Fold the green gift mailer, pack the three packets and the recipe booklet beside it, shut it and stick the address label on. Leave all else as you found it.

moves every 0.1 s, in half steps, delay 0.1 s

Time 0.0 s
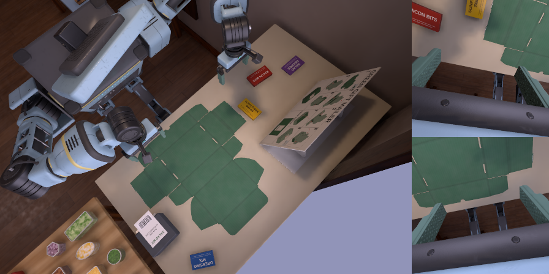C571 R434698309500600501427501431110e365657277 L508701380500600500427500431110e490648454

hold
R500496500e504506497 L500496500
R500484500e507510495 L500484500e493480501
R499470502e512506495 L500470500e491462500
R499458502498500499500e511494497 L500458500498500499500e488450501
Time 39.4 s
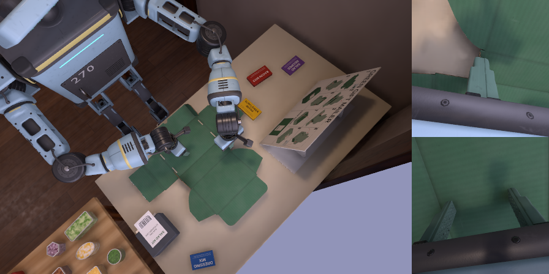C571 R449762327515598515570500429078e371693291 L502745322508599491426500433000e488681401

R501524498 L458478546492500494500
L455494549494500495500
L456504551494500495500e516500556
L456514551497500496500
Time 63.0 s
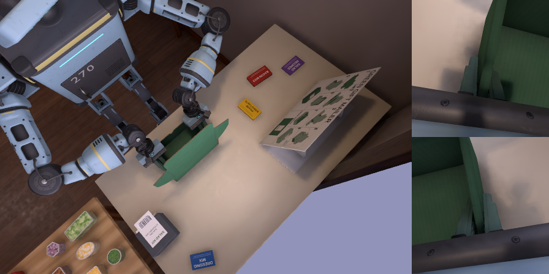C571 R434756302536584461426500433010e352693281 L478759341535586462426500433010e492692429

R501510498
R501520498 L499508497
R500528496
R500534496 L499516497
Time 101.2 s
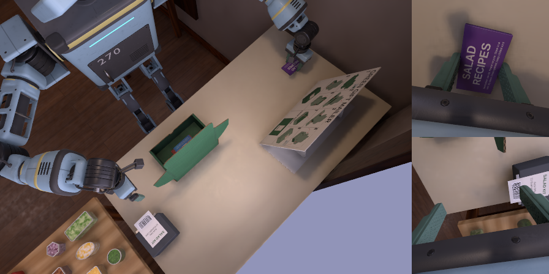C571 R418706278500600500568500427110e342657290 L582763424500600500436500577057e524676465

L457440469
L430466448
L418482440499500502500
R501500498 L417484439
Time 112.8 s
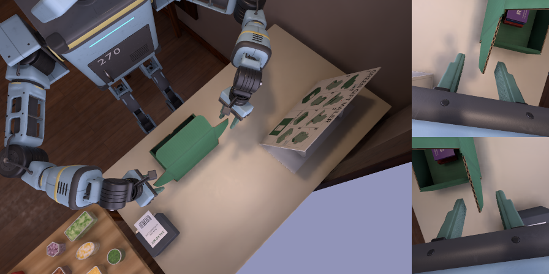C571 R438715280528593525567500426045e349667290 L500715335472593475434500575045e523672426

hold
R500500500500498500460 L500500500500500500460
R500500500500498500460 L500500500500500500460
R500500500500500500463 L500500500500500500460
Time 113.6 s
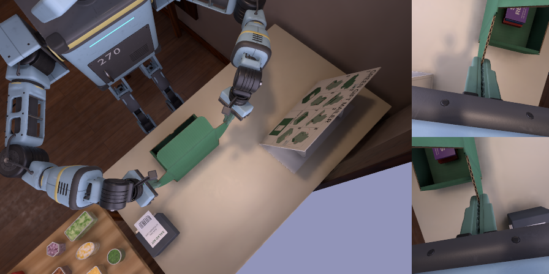C571 R438715280527593525567500426002e350667290 L500715335472593475434500575002e523672426

R495500511498524499500 L489500508500476500500
R491500518498534499500 L486500511500464500500
R490500520499536497500e464494500 L481500511500462500500
R493500519499536497500e469492500 L481500511500462500500
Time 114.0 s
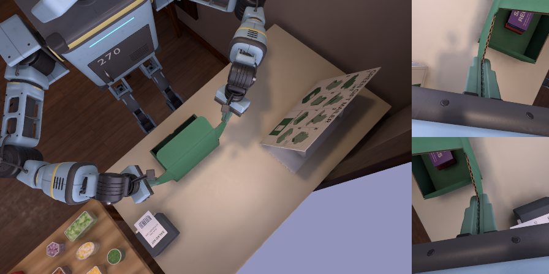C571 R437715283532593519552500415002e345667290 L498715337478593470420501560002e524672430

R494500520501538498500e472494501 L479500510500462500500
R496500521499538497500 L480500508499464502500
R495500522499538497500 L478500507500464500500
R495502522497538496500 L477500506498462499500
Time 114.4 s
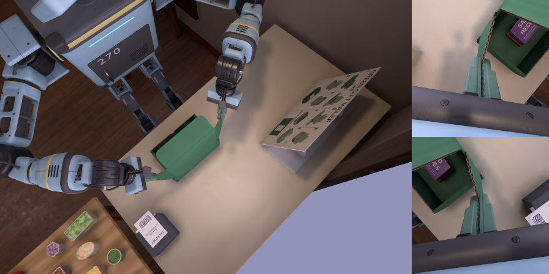C571 R435715287537593508526498403002e338666290 L494715340488592463407502535002e525672433

R497500523498536495500 L476500508498462499500
R499502524498536495500 L477502506497464501500
R502502523496536494500 L476504503497464501500
R502502523496536494500 L476504503497464501500
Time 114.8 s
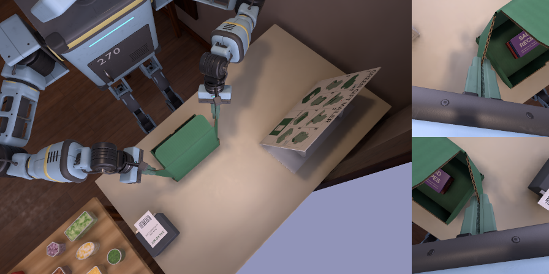C571 R434715291540592495497496400002e335666291 L489715341501591458400504507002e524673433

R502502523497536492500 L474502502497464501500
R503502524497536492500 L475504501497464501500e492504471
R504504522497536492500e513504497 L476504499496464500500
R507504522497534492500 L476504499496464500500
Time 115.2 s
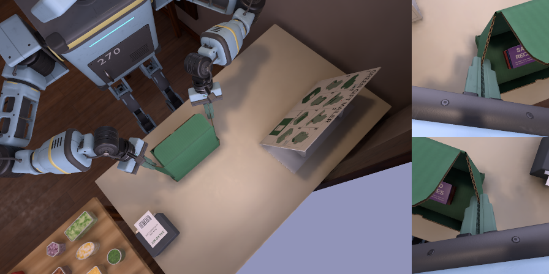C571 R434716296540590482468496405002e335668291 L485716342515589457403505478002e523675429

R507502522497534489500 L476506499495464502500
R507504522497536489500 L477506497493466501500
R509504522497536489500 L477506497493466501500
R509504522496534487500 L477508497493464501500
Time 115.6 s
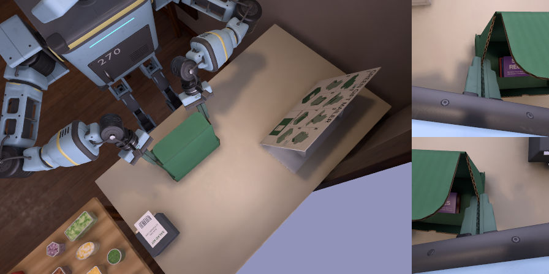C571 R434717300539587469443497418002e340670291 L480717341528586457413504451002e520678421

R507506522496534487500 L477508497490466502500
R505510521492530485500 L476512499488470498500
R502514523488524480500 L476518503483476494500e477522475
R494520524482516477500 L475524510480482487500e480524483
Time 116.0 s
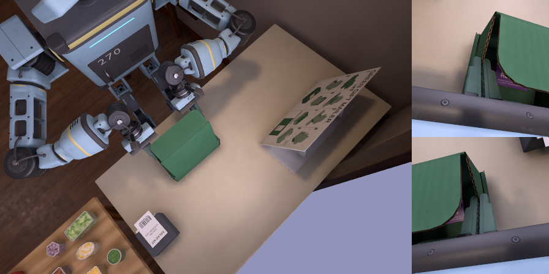C571 R435719305538581456424500435002e346675291 L476719341541580457428500431002e514683413

R489524526477510475500 L477528515475490483500
R487528525473504473500e493542514 L477532518474496480500
R486530522471500474500e490542515 L479534519474500476500
R489524517479498480514 L481526515481500481500
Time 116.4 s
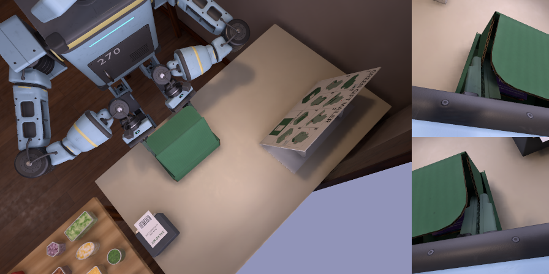C571 R432725310548564440420505441002e346684294 L471724344556563445433495426002e510690411

R495512511491498491500 L489514508
hold
L500502500
R487502511502496505505
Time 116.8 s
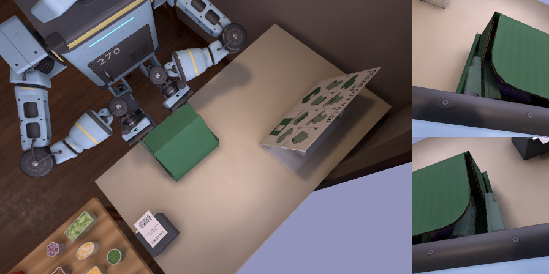C571 R431727311552556436420506440016e345689296 L470727346559556442433494426002e508693410

R464506531504490513500
R454504528506482523503
R462494500508476533500e462446483
R469486477507472539503
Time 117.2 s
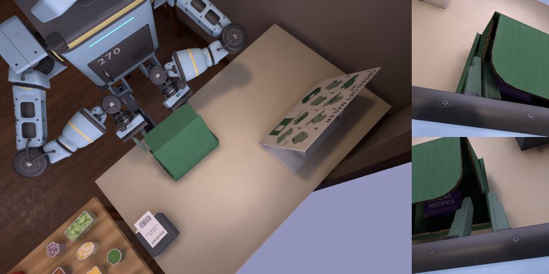C571 R424727316551565443427498432024e341687295 L470727346559556442432494426002e507693410

R470484471508470540500
R472482472508470540504
R476478472508468538500
R484474474508464538505
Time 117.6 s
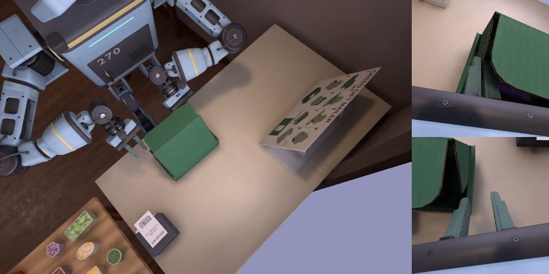C571 R418724310540581458447482417031e332672292 L469727346559556442432494426002e507693410

R492468476509460536500
R500460478507456535507
R505456478508452533500
R508456480507452530506
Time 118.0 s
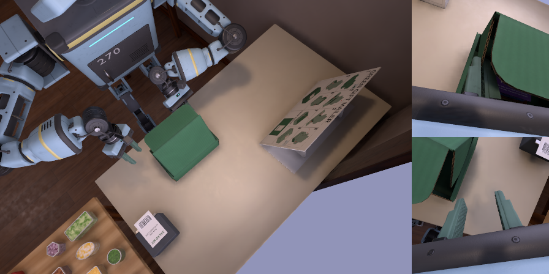C571 R416716305527592473482477404043e329661291 L469727346559556442432494426002e507693410

R510460480507452530500 L501500498500500500500
R513464484506454528507e534466495
R514470489507458522500e533470497
R513476496507462517506
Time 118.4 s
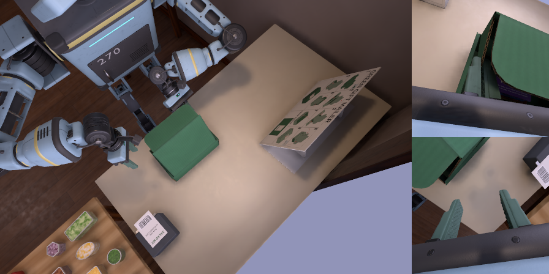C571 R419707301515598486521483404056e335653290 L470727346559556442432494427002e507693410

R516482499506464514500
R518484500507464513507
R518486500507466513500 L500502500
R518486500508466511506
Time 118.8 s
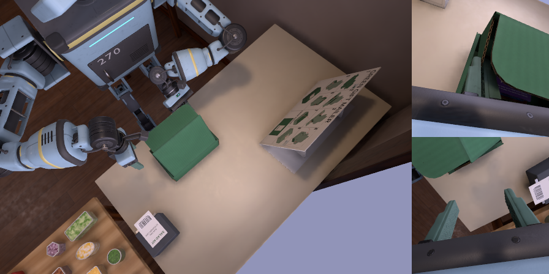C571 R423703301507600494549492413069e342650290 L470727346559556442432494427002e508693410

R517484502508466511500
R513488500506474510500
R507494499503488504500
R502500501
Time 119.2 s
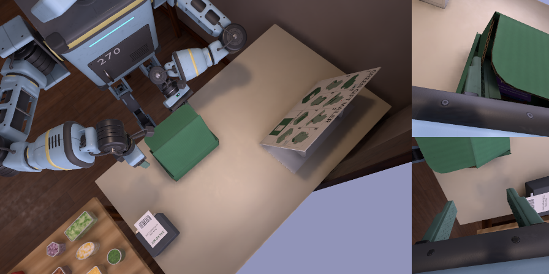C571 R426700301500600500566500425075e349649290 L469727346559556441432494427002e507693410

R500502500500500500500
R500500500
hold
R514500516500500500503
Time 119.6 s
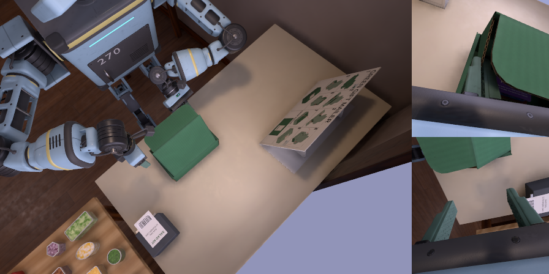C571 R426700301500600500567500426075e349649290 L469727346559556441432494427002e508693410

R541502546500502500500
R563506566500502500505e574492509
R571510568e580492514
R560522553498500499507
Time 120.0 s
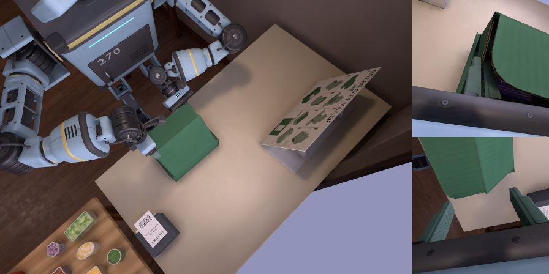C571 R436701312500600500566500425083e359648291 L469727346559556441432494427002e507693410

R542540533
R520552517500500500505
R504550509
R498538504 L500500500500500500514
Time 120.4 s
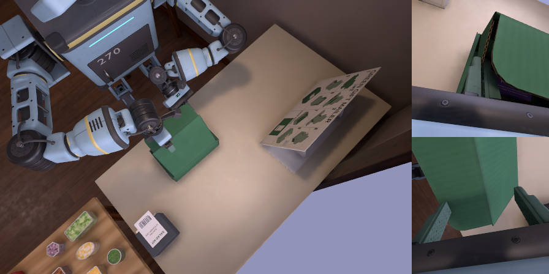C571 R443710319500600500566500425095e370651293 L469727346559556441432494427002e507693410

R496522503
R496512503500500500496 L492506512501502503506
R495516504 L476516533504506505500
R495520506500500500497 L478520538507510513495e511508522
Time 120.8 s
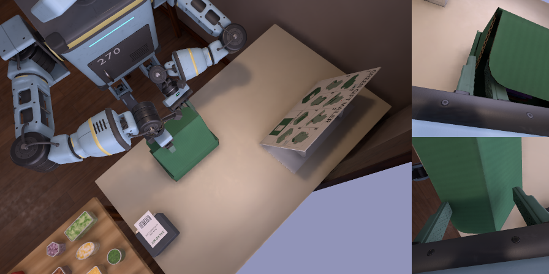C571 R443714319500600500566500425091e370654293 L468728348557557441431494428015e508693411

R495522506 L500514527507510522500e532490543
R495522504 L519506516508508529500e542480562
R497520505 L522504514508508533500e543474569
R497518505 L520506513509508534496
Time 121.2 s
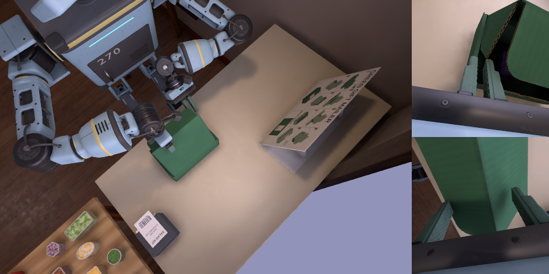C571 R442719320500600500566500425088e370657293 L469731353542569441428486432010e513693420

L520502513508510533500
R500502500 L520502510508510533495
L520506506508510533500
L518508496506510532500
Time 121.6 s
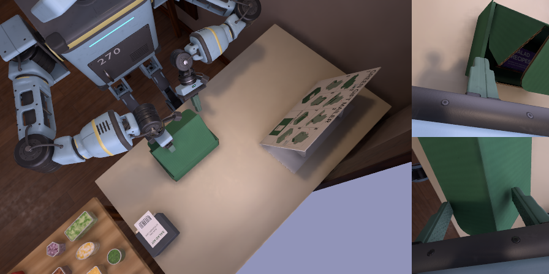C571 R441720321500600500566500425088e370658293 L473732356519581444429472436000e521687435

L516510486503510533500
L515512479503512533500
L515514476501512532500
L512516477501510530500
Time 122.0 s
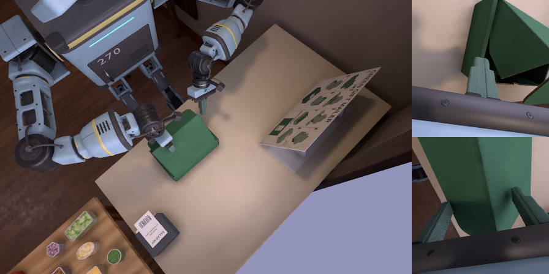C571 R441720321500600500566500425088e370658293 L476734353493584446433456440000e524682445

R500502500501500498497 L506522476501508528500
L499528475502508523500
L492536476501508516500e495510479
L491536482500504509500
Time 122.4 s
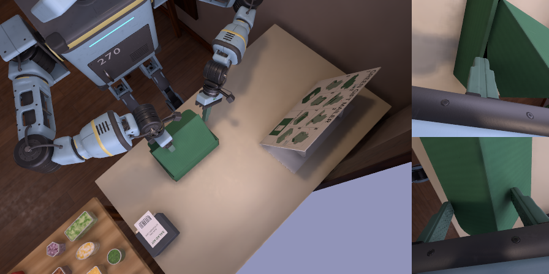C571 R441720321500600501566500425085e369658293 L477740347473581448439444444000e524683446

L495530493500502504500
L497522501
hold
R501502498
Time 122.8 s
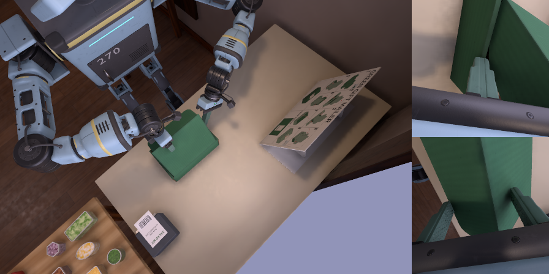C571 R441720321500600500566500425085e369658293 L476743345469580448440441446000e523684444

hold
hold
R503516495499500502494
R505532491499500502491
R508540488e506512501
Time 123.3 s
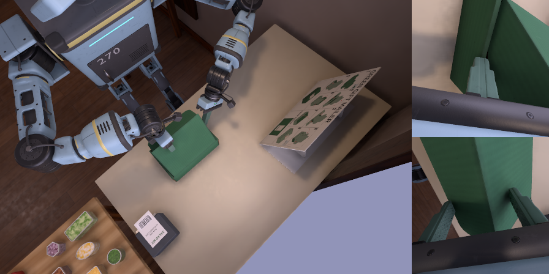C571 R441722321500600500566500425077e370659293 L476743345469579447440441446000e523685444

R510538485
R512538486498500499500
R508538488496500495506
R506540492491500491500
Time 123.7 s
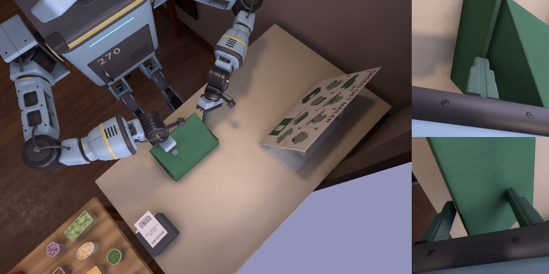C571 R443729319500600500566500425077e371662294 L476743345469579447440441446000e523685444

R502538496489500490500
R501524498492500494500
hold
R502508496
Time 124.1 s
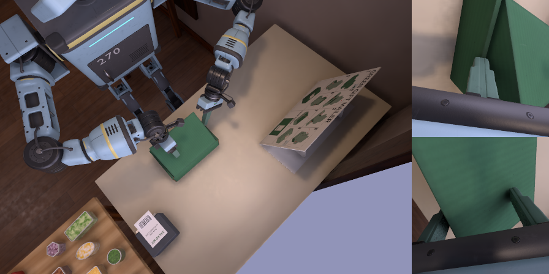C571 R443735319506600493566491425083e370665294 L476743345469579447440441446000e523685444

hold
hold
hold
R499518497494500495503
R496528503486500488492
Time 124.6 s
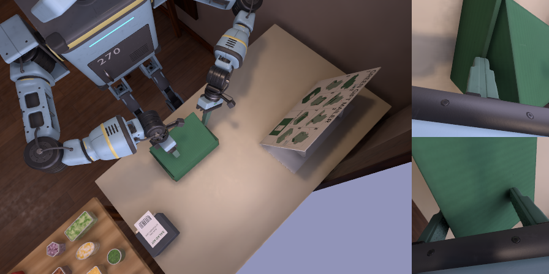C571 R444736319507599492566490425083e370665294 L476743345469579447440441446000e523685444

R490520511484500487500
R486512515491500491508
R489510512504500502500
R500508500515500514524
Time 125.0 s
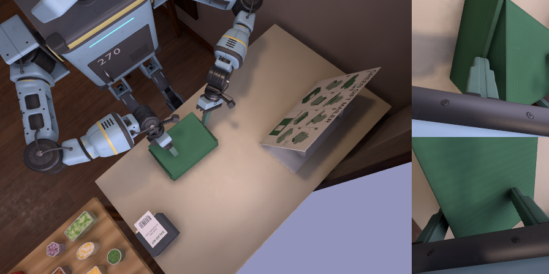C571 R441739321515597483564477427093e368667293 L476743345469579448440441446000e523685444

R506510492521500520500 L501520503
R507508495520500517500e517498506
R499510502518498514500
R495512506512500511500
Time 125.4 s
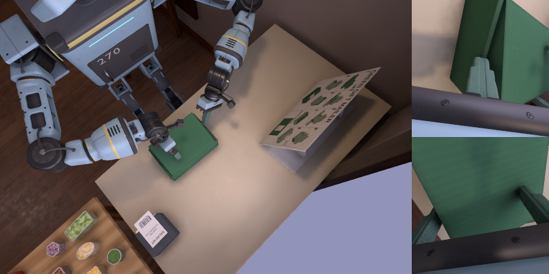C571 R442740320505600494566493425110e370667294 L476743345469579448440441446000e523685444

R494516508511500513500
R495514504513500514500
R495514504514500512500
R496512503514500512500
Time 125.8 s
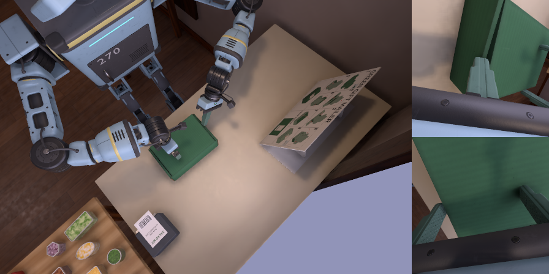C571 R441741321497600504566505425110e372668295 L476743345469579448440441446000e523685444

R496510503
hold
hold
R490476484 L513488514505506494500
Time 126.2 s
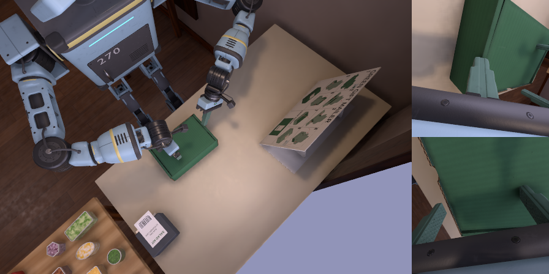C571 R441742321494600508566510425110e373669295 L476743345469579448440441446000e523685444

R483446462500500500491 L524462524505514489510
R478450442491500491500 L519454512504530484507
R469480433483498485489e439474482 L507476504505548478509
R465500424478498482500 L504490497506556476500
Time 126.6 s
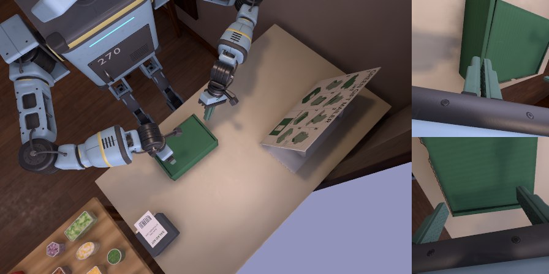C571 R437734312498600503566503425094e366665293 L479737348468584456426449456004e525679445

R465504419477498479490 L505492496506556476505
R465504419475498478500 L505492496507556474500e496474451
R464504421475498478491 L504492497507556474504e494474450
R464504421476498476500 L506490496507556474500e493476452
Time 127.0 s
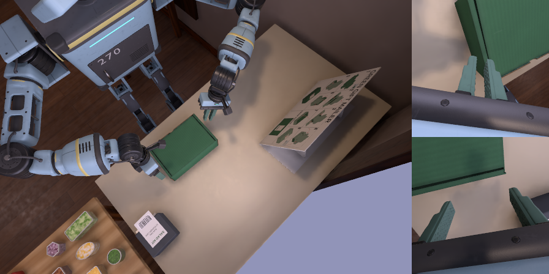C571 R430734294515598485566479428075e350662290 L480734347470591473406466491017e524675436

R464508421476498476491 L506494496506556476504e493480453
R464504421473498477500 L507492495506556476500
R464502421473496477490 L508492497507556474504
R464502421475498478500 L508490497507556474500
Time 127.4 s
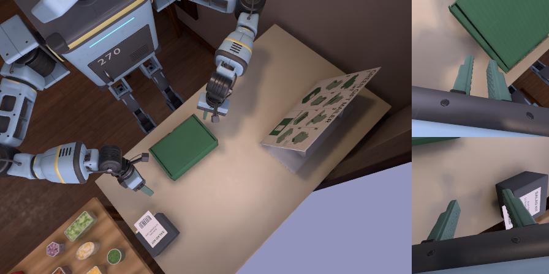C571 R422734276532589467561454435057e333664291 L482732347479597489406484531025e523670425

R464502421475498478491 L508490493506556476504
R464500421476498476500 L508490493504558475500
R466502426477498479500 L510492494503554477500e488474467
R477502457486498488500 L506494496503532486500e490482479
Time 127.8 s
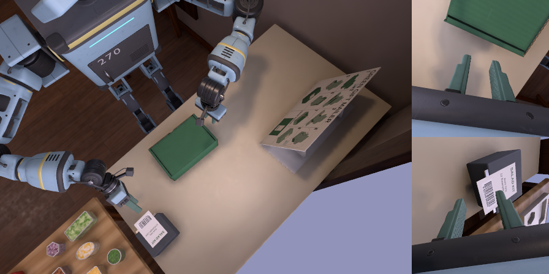C571 R415735258547575453552434446045e318667295 L484730345496600498427498568029e520666417

R493500487496500495500
hold
R501504503500500500500 L499504502
hold
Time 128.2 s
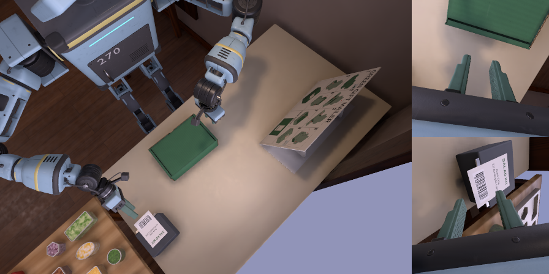C571 R413735255550571450550429450045e315667296 L485729345500600500433500574029e519663414

hold
hold
R509528487
R521552473
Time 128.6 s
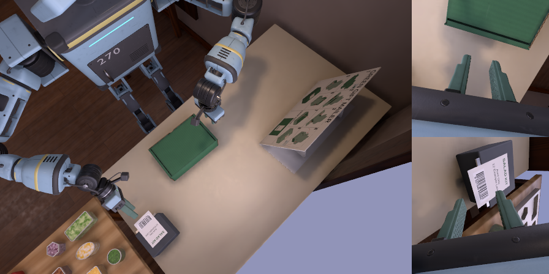C571 R413735255550571450550429450045e315667296 L485729345500600500433500574029e519663414

R530550464
R533526463500500500491e548510486
R523496478e528492490
R508474493
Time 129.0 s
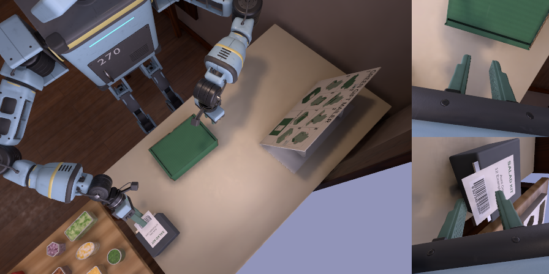C571 R419744248550571450550429450044e324672294 L485729345500600500433500574029e519663414

R501476498
hold
hold
R500500500500500500464
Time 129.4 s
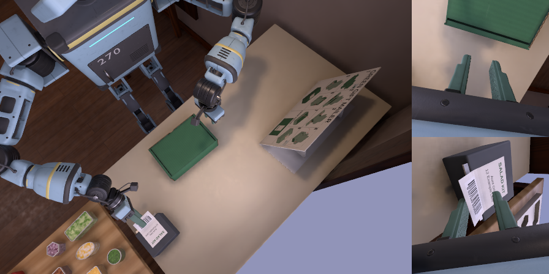C571 R420740247550571450550429450036e324669293 L485729345500600500433500574029e519664414

hold
hold
hold
hold
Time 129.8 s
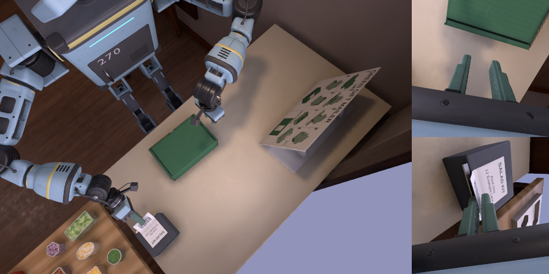C571 R420740247550571450550430449001e324669293 L485729345500600500433500574029e519664414

hold
hold
hold
R501498498
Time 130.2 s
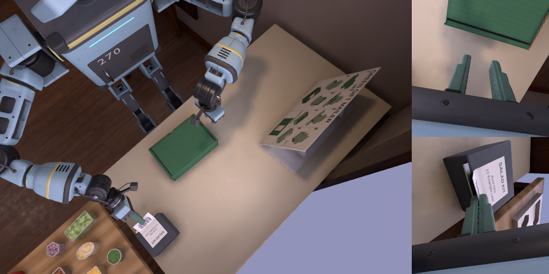C571 R420740247550571450550430449000e324669293 L485729345500600500433500574029e519664414

R505484496
R509470491
R510458489
R508458493
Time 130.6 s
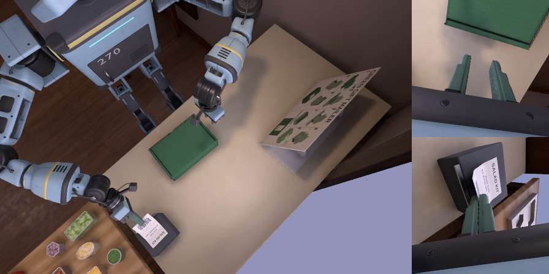C571 R421735246550571450550430449000e324668293 L485729345500600500433500574029e519664414

R505450496
R504444497
R502440496
R503446495
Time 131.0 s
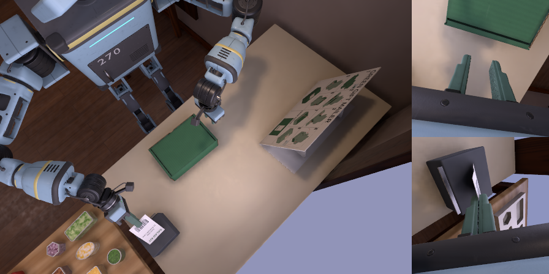C571 R422724245550571450550429450000e323663293 L485729345500600500433500574029e519664414

R504468497
R502490501
hold
hold
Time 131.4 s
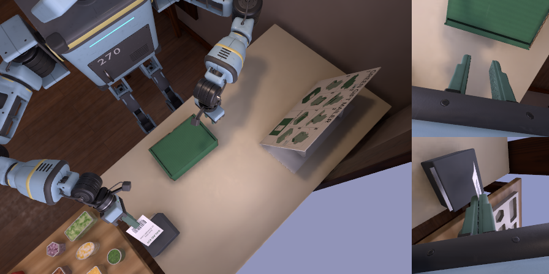C571 R422718245550571450550430450000e323660293 L485729345500600500433500574029e519664414

R517494540500502500500e508494497
R537488582500504500500e516494495
R544484599498504499500e529500492
R544486599500504500500e536502491
